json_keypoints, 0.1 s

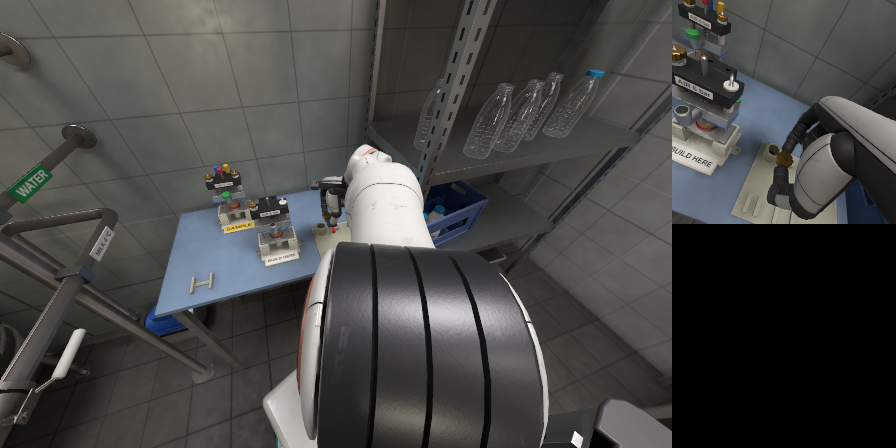R 439 -226 954, 8 18 -98, 90 -43 -1, 11, tips 25 43 154, 25 87 157, 9 64 89, -14 60 79, -31 60 72. Base. Camera 3 103 1461, 54 -46 -70, -65 -76 0
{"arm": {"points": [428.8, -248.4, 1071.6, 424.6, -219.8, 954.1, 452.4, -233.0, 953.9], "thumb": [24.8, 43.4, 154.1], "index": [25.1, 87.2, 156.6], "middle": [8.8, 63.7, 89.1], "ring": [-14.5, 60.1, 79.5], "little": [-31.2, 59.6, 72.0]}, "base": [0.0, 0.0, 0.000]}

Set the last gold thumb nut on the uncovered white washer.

{"arm": {"points": [458.9, -219.9, 1104.1, 460.9, -193.1, 986.8, 478.8, -201.9, 986.7], "thumb": [25.5, 49.3, 152.0], "index": [26.2, 80.5, 154.0], "middle": [8.9, 63.8, 89.1], "ring": [-14.8, 60.5, 79.4], "little": [-30.5, 59.5, 71.8]}, "base": [0.0, 0.1, 0.000]}
